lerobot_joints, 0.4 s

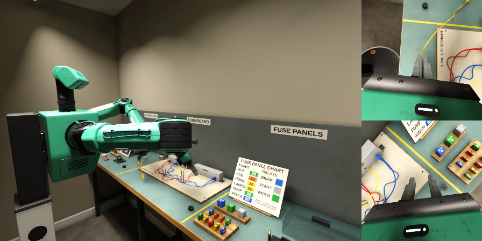R joints 108 69 -121 126 -126 79 -78, 534 -408 166, 42 -33 -85, -62 -78 -1, 31. L joints 106 -2 -116 104 -77 100 3, 441 20 165, 7 62 -78, 99 -11 0, 2. Torso joints 694. Base. Camera -134 -1051 563, 66 74 -13, 74 -67 -3
{"right_j1.pos": 108.2, "right_j2.pos": 69.5, "right_j3.pos": -121.4, "right_j4.pos": 126.0, "right_j5.pos": -126.5, "right_j6.pos": 78.8, "right_j7.pos": -78.3, "right_grip.pos": 28, "left_j1.pos": 106.0, "left_j2.pos": -2.2, "left_j3.pos": -116.1, "left_j4.pos": 103.8, "left_j5.pos": -77.5, "left_j6.pos": 99.6, "left_j7.pos": 2.7, "left_grip.pos": 2, "t1.pos": 694.1, "forward.pos": 0.0, "left.pos": 0.0, "turn_left.pos": 0.0}

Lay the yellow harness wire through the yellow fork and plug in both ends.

{"right_j1.pos": 108.2, "right_j2.pos": 69.4, "right_j3.pos": -121.4, "right_j4.pos": 126.0, "right_j5.pos": -126.4, "right_j6.pos": 78.9, "right_j7.pos": -78.2, "right_grip.pos": 28, "left_j1.pos": 99.4, "left_j2.pos": -5.4, "left_j3.pos": -120.1, "left_j4.pos": 101.5, "left_j5.pos": -81.0, "left_j6.pos": 95.6, "left_j7.pos": 7.6, "left_grip.pos": 0, "t1.pos": 694.1, "forward.pos": 0.0, "left.pos": 0.0, "turn_left.pos": 0.0}
